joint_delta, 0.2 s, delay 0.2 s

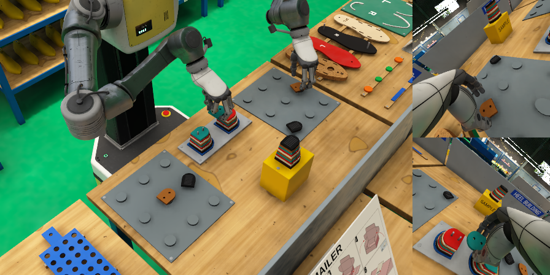R joints 66 54 -61 141 47 -100 92, 543 -120 914, 1 0 -100, 100 0 1, 38, tips 14 23 134, 26 77 135, 7 76 135, -11 46 60. L joints 75 78 -89 128 49 -46 62, 603 237 853, 0 0 -100, -92 39 0, 58, tips 13 -14 134, 26 -87 136, 7 -88 136, -11 -43 71. Torso joints 599. Base. Camera 1171 -839 1837, -46 49 -74, 73 68 0

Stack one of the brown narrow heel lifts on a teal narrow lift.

R501495501500504499503485t501521495i499489497m500490496r500499501 L500500500500500501500500t500500500i500500500m500500500r500500499 B500500500
